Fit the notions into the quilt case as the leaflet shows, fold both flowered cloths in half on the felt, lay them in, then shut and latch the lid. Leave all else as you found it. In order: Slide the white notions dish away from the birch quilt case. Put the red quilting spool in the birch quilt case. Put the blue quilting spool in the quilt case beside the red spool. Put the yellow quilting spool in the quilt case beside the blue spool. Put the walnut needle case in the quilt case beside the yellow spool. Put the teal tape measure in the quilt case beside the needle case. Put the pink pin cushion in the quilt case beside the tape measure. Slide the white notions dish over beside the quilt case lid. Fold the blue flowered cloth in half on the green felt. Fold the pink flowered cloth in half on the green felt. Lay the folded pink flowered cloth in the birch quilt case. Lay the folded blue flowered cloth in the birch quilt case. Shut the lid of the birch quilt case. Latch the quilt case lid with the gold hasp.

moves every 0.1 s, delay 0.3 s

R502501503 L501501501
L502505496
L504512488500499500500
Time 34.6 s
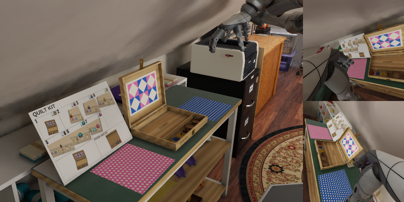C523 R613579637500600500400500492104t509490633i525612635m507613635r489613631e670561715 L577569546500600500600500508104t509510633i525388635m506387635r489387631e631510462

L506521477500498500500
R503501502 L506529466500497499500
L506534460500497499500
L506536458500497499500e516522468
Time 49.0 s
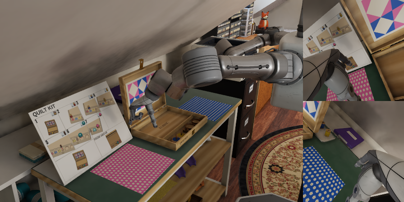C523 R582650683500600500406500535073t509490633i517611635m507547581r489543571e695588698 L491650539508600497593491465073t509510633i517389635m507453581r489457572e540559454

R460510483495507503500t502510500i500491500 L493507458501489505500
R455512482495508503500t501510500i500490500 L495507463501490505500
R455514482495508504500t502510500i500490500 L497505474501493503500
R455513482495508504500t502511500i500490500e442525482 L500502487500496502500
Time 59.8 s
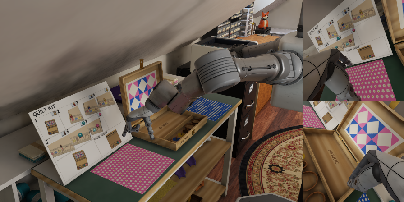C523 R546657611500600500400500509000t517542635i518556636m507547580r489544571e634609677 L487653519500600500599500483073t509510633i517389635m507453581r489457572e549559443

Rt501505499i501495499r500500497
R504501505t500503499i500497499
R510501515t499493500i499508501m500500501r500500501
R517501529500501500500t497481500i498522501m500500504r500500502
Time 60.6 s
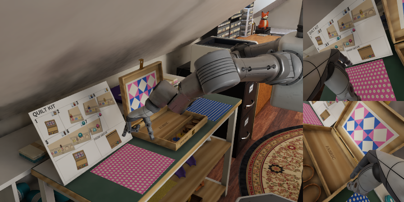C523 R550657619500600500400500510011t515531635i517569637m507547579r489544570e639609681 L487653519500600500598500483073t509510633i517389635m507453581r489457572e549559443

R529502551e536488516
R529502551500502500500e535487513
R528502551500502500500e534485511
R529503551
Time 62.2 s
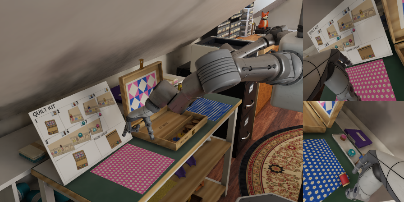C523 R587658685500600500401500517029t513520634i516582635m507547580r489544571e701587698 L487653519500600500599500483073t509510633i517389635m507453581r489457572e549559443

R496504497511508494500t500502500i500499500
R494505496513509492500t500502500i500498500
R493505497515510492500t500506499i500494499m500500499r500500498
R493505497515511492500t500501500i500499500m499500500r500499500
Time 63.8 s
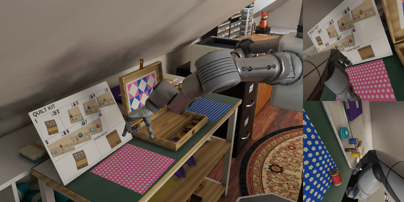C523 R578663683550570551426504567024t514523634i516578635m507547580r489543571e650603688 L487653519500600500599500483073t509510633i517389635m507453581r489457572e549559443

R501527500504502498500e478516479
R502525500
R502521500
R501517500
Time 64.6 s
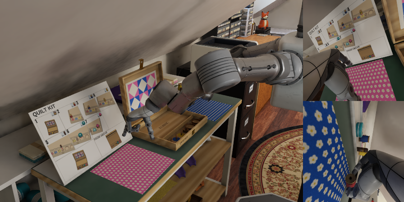C523 R576678683561557555433500575024t514523634i516578635m507547580r489543571e636612677 L487653519500600500599500483073t509510633i517389635m507453581r489457572e549559443

hold
Rt500502500i500499500
Rt501505500i500496500
hold
Rt501504500i500496500
Rt501503500i500496500
Rt501503500i500496500
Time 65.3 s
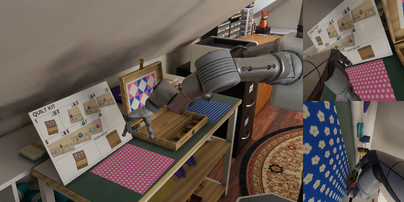C523 R576678683561557555433500574021t514525634i517577635m507547580r489543571e636612677 L487653519500600500599500483073t509510633i517389635m507453581r489457572e549559443

Ri500495500
Rt500503499i500496499
Rt500509498i501490497m500500497r500500497
Rt501516495i502485495
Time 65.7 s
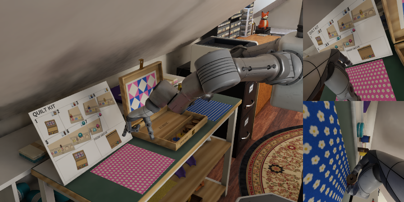C523 R576678683561557555433500574015t515529634i517573636m507547580r489543571e636612677 L487653519500600500599500483073t509510633i517389635m507453581r489457572e549559443

Rt501517496m500500496r500500497
Rt501517496i502485496m500500497r500500497
R502499500t501517496m500500497r500500497
R502492500t500511497i501490497m500500497r500500497
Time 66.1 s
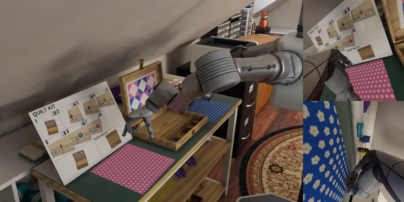C523 R576678683561557555433500574013t515530634i517570635m507547577r489543569e636612677 L487653519500600500599500483073t509510633i517389635m507453581r489457572e549559443

R502482501t500506499i501494499m500500497r500501497
R502467500t500506499m500500497r500501497e487475501
R501456498499500500500t500507499m500500497r500501497e481457502
R496455487496499502500t500508498i501492498m500500497r500501498e479454499
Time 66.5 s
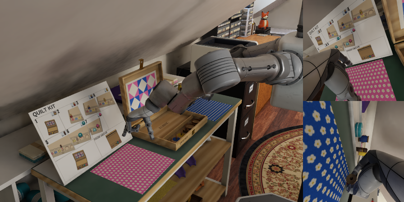C523 R576676683561557555433500574013t515530634i516571635m507548573r489544565e636612678 L487653519500600500599500483073t509510633i517389635m507453581r489457572e549559443

R492463473492497504500t500510497i501490497m500501497r500501498e476458493
R488479459488495505500t500511497i501489497r500501499e471461486
R485492451485494507500t501513497i502488497r500501499e470463482
R483498447483494508500t501515496i502486496e469469478
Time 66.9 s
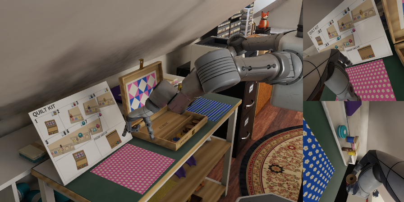C523 R574659679559561554432501573014t515530634i517571635m507548570r489545562e634596682 L487653519500600500599500483073t509510633i517389635m507453581r489457572e549559443

R483499446482494508500t501517495i502485495e475484480
R483500447482494508500t501516495e482500484
R484500447482493508500t501516495e484509485
R484501448483493508500t501516496e485513485
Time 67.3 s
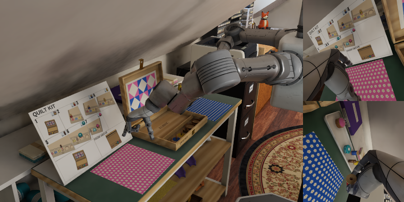C523 R567656659547576544425508566014t515530634i517571635m507549568r489546560e626580678 L487653519500600500598500483073t509510633i517389635m507453581r489457572e549559443

R483501447483494508500t501516496e483515483
R483502447483494508500t501516496e484516483
R483501447483493508500t501516495e485518483
R483500447483493509500t500516495e485518482
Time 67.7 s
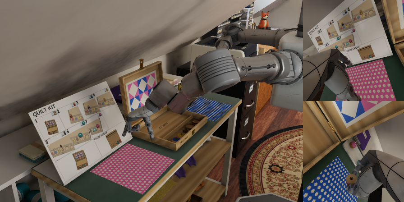C523 R558656636534590528418514555013t515530634i516571635m507549568r489546560e622580675 L487653519500600500599500483073t509510633i517389635m507453581r489457572e549558443

R483502447482493509500t500516495
R483501448482493508500t500516496
R483502448482493508500t500516496
R483502447483494509500t500516496e487524478
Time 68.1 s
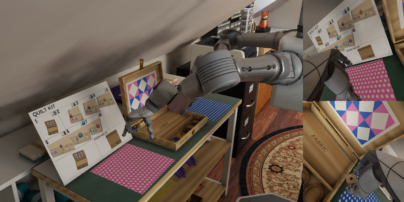C523 R550657613521597509411515544013t515530634i516571635m507549568r489546560e618586671 L487653519500600500599500483073t509510633i517389635m507453581r489457572e549559443

R483502448483494509500t500516495
R483502448483493509500t500516495
R483503448482493509500t500516495
R482503448482493509500t500516495e490531471
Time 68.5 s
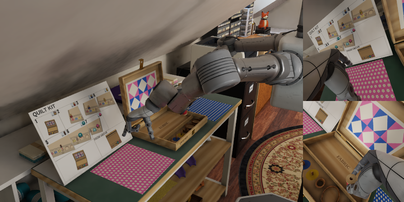C523 R541657591510599487406514531013t515530634i516571635m507549568r489546560e615594665 L487653519500600500599500483073t509510633i517389635m507453581r489457572e549559443

R482503448482494509500t500516496e490530468
R483503448483494509500t500516496
R484503450483494509500t500516496
R487502459486495507500t500516495i503485496
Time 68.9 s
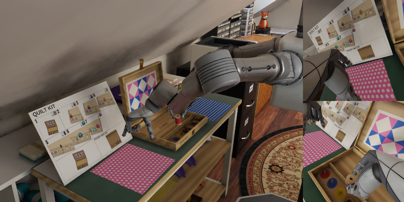C523 R532658568502593464402509519013t515530634i516571635m507549568r489546560e612605657 L487653519500600500599500483073t509510633i517389635m507453581r489457572e549559443

R491502471490497505500t500516495
R496501485494498504500t499516495
Rt500516496
Rt499513497i501487497
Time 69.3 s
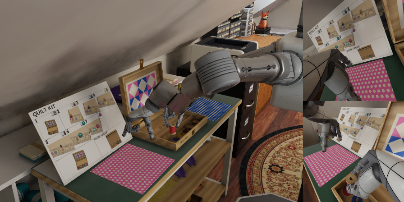C523 R525658549497584446400502510013t515530634i517571635m507549568r489546560e610617646 L487653519500600500599500483073t509510633i517389635m507453581r489457572e549559443

Rt498508498i500492498m500500499
R502502500t498506499i500494499
R502510501t498506498m500500501
R503517502t498507498e497504490
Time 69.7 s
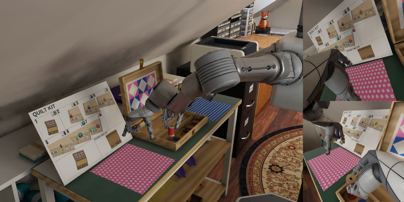C523 R524658546495582443400500508014t515530634i517571635m507549568r489546560e611621644 L487653519500600500599500483073t509510633i517389635m507453581r489457572e549559443

R503520502t498507498
R502519501t498507498i501493498r500500501
R502518500t498507498
R503516500t498507498
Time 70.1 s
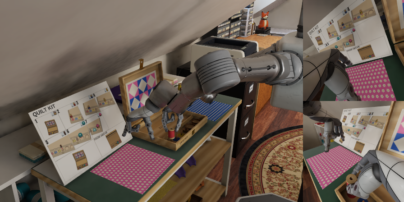C523 R524662547495582443400500508014t515530634i516572635m507548568r489546560e612623644 L487653519500600500599500483073t509510633i517389635m507453581r489457572e549559443

R503510500t498507499
Rt498507499
Rt498507499
Rt498508498
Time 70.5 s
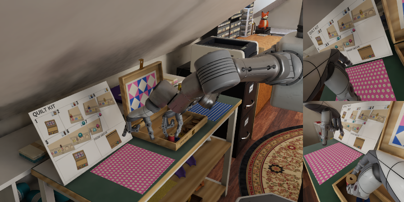C523 R524669547495582443400500508014t515530634i516571635m507549569r489546561e614627642 L487653519500600500599500483073t509510633i517389635m507453581r489457572e549559443

Rt498508498
Rt498508498
Rt498507498
Rt498507498
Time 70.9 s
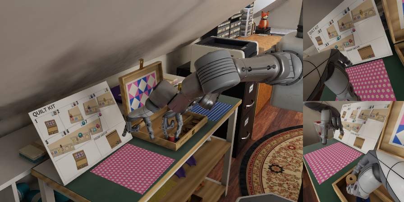C523 R524670547495582443400500508014t515530634i516571635m507549569r489546561e614627642 L487653519500600500599500483073t509510633i517389635m507453581r489457572e549559443

Rt498507498
Rt498507498
Rt498507498
Rt498507498
Rt499504499i501497499
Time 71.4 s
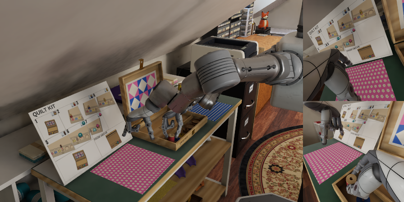C523 R524670547495582443400500508014t515529634i516571635m507549569r489546561e614627642 L487653519500600500599500483073t509510633i517389635m507453581r489457572e549559443

R503502500t500500501i500499500
Rt500499500i500501500
hold
Rt500499500i500501500
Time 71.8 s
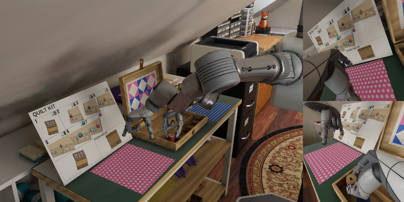C523 R524670547495582443400500508015t515529634i516571635m507549569r489546561e614627642 L487653519500600500599500483073t509510633i517389635m507453581r489457572e549559443

Rt500499500i500501500
R502494500t499495500i500505500
R502483500t499492500i500508500m500499505r500498505
R505476509501501500500i500507500m500498508r500497507
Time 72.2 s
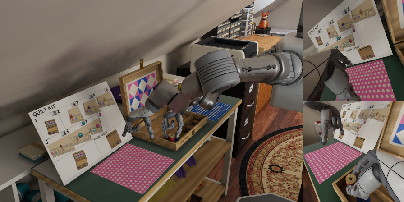C523 R524670547495582443400500508017t515528634i516573635m507549569r489546561e614628642 L487653519500600500599500483073t509510633i517389635m507453581r489457572e549559443

R510477524503501499500m500499508r500498507e495477516
R515484538504502499500i500502500m499500506r500499505e502477526
R517492548504502499500r500500503
R519498552504502498500m500500502
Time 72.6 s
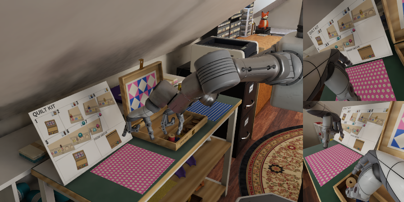C523 R525664548495582443400500509027t514521634i516580635m507547573r489544566e613625644 L487653519500600500599500483073t509510633i517389635m507453581r489457572e549559443

R519500552505502498500
R519501552505502498500e515483529
R519500553505502499500e516481528
R519500553505502499500e518482526
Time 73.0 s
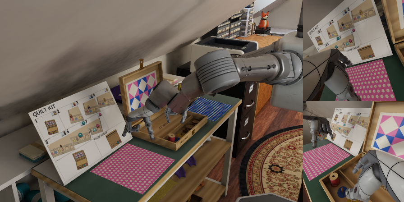C523 R531659567494585448401501512029t513519634i516582635m506547579r489543571e620618659 L487653519500600500599500483073t509510633i517389635m507453581r489457572e549559443

R519500553505502498500e519482524
R519501552505503498500e519482522
R519500552505503498500
R518500552505502498500
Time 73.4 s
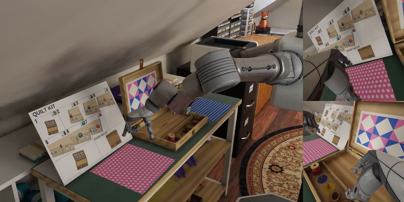C523 R539659588493589454401501516029t513519634i516582635m507547580r489543571e632612674 L487653519500600500599500483073t509510633i517389635m507453581r489457572e549559443

R518500552505502499500
R517500553505503499500e518480515
R515500553505503498500
R510500554506503498500
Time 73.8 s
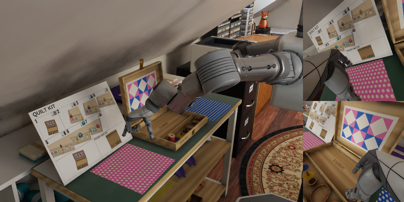C523 R546659611494592461402502520029t513519634i516582635m507547580r489543571e645605685 L487653519500600500599500483073t509510633i517389635m507453581r489457572e549559443

R507501554506503498500
R503501554506503498500
R499501554507504499500e498484502
R495502553507504499500
